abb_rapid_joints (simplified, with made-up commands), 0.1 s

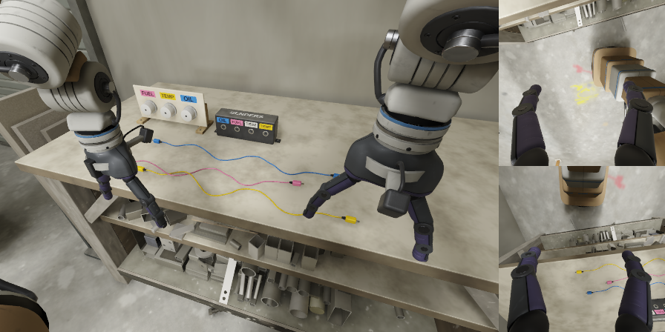R joints 134 -14 -108 73 -76 49 87, 348 4 255, 0 0 -100, 0 100 0, 126, tips 0 -74 146, 0 74 147. L joints -10 131 16 134 -61 29 -118, 262 395 181, 0 0 -100, 0 -100 0, 126, tips 0 75 146, 0 -74 147. Torso joints 584. Base. Head 28 38. Camera 91 44 532, 69 37 -62, 47 -88 0
T_ROB_R: MoveAbsJ [134.5,-14.1,-107.5,72.9,-75.7,49.2,86.5], v10, fine, tool0;
T_ROB_R: g_MoveTo 126.1;
T_ROB_R: Set_thumb [0.0,-74.4,146.1];
T_ROB_R: Set_index [0.0,73.6,146.8];
T_ROB_L: MoveAbsJ [-10.5,130.9,16.4,134.2,-60.8,28.8,-118.1], v10, fine, tool0;
T_ROB_L: g_MoveTo 126.1;
T_ROB_L: Set_thumb [0.0,74.6,146.0];
T_ROB_L: Set_index [0.0,-74.1,146.5];
Set_torso [584.5];
Set_base [0.0,0.0,0.0];
Set_head [28.2,38.1];

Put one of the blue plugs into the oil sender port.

T_ROB_R: MoveAbsJ [134.5,-14.1,-107.4,73.1,-75.7,49.1,86.6], v200, fine, tool0;
T_ROB_L: MoveAbsJ [-10.4,130.9,16.4,134.3,-60.8,28.8,-118.0], v150, fine, tool0;
Set_base [33.9,0.9,1.7];
